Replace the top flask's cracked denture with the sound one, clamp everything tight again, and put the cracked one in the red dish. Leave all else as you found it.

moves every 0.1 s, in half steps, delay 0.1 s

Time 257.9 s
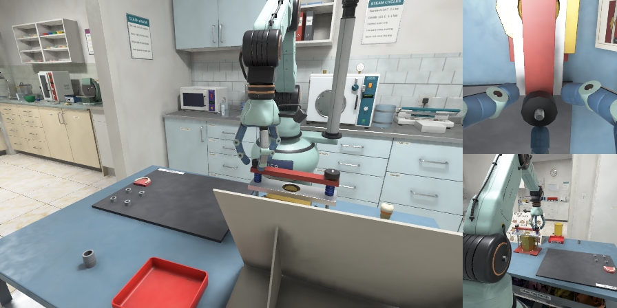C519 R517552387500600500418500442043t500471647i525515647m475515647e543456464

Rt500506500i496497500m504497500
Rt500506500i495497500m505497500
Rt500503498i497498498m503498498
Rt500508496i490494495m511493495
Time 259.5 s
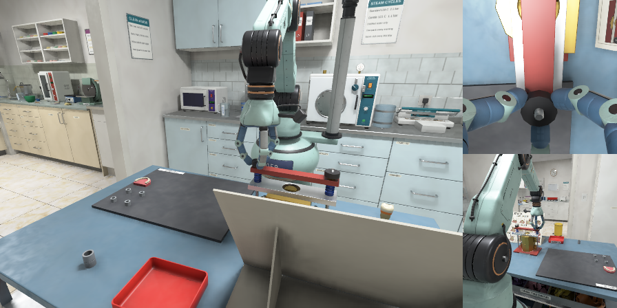C519 R517552387500600500419500442025t500479646i517510646m482511646e543456464

R500496500500398500500
R500498500500398500500i487490493
R500498500500398502500t500515493i485488491m519489489
R500496500500396502500t500517492i482487489m522488487
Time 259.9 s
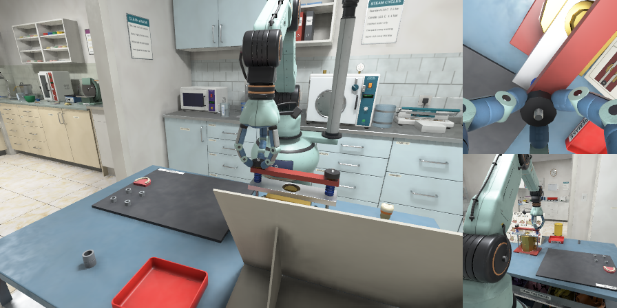C519 R518552387500600500476500403025t500479646i516511645m481510646e543456464

R500498500500396500500t500519491i480486487m524487485
R498498500500396500500
R498496500500398502500
R498498500500398502500m522486486
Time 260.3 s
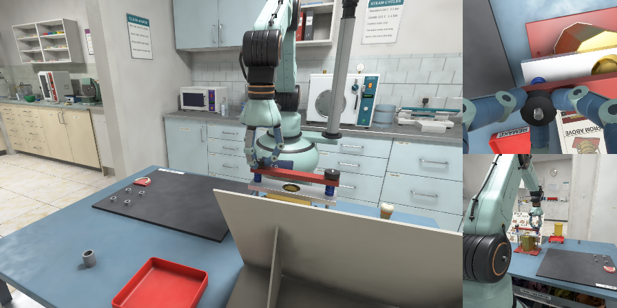C519 R518552387500600500552499415024t500479646i516510645m483510646e543456464

R498498500500398500500
R498498500500398500500
R498498500500398502500
R498498498500398502500
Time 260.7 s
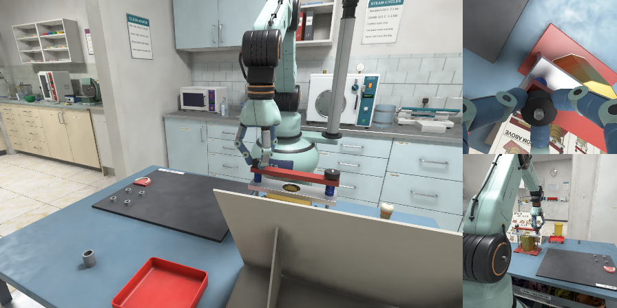C519 R518552387501600500597499477024t500479646i516510645m482510646e543456464

R498498498500398500500
R498498498500398500500
R498498498498396500500
R500498498498402502500t500514494i485488491m517489490
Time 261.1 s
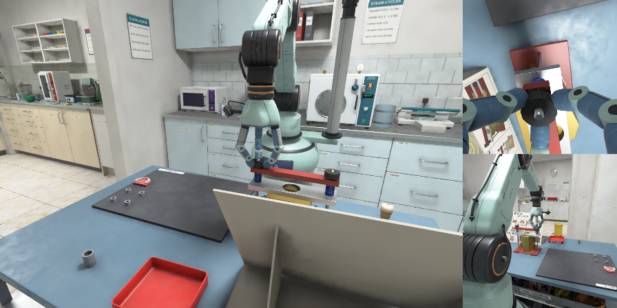C519 R518552387501600501586499552024t500480646i516510645m482510646e543456464

R500498498500440502500t500505498i495496497m506496497
R500498498500478500500t500499500i501500500m499500500
Rt500497500i503502500m498501500
Rt500495500i504502500m496502500
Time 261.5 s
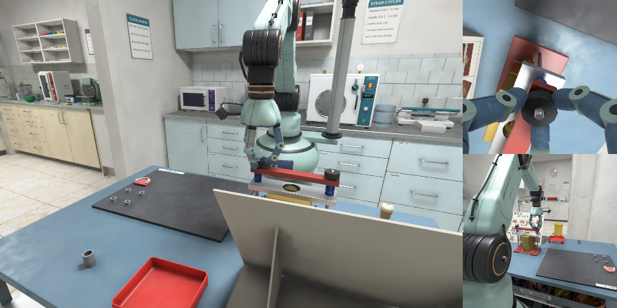C519 R517552387500600500553500585027t500479646i517511646m481511646e543456464

Rt500492500i507503500m493504500
Rt500494500i507503500
Rm496502500
hold
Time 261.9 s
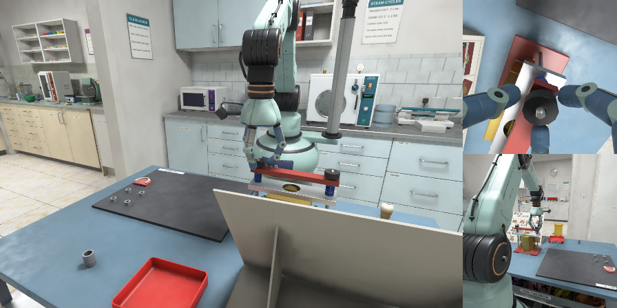C519 R517552387500600500553500585041t500471646i524514646m475515646e543456464

hold
R500502500
Ri500500501
hold
hold
